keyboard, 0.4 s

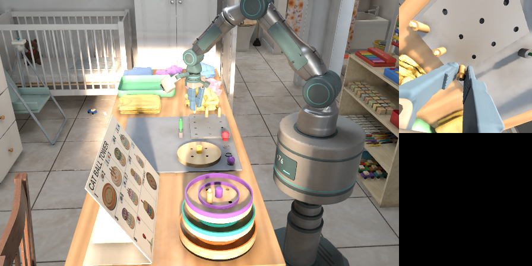R -21 741 1646, 0 100 0, -73 1 -68, 16. Base. Camera 823, 0 47 88, 100 -1 0

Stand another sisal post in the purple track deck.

> d12 r25 s89 x5
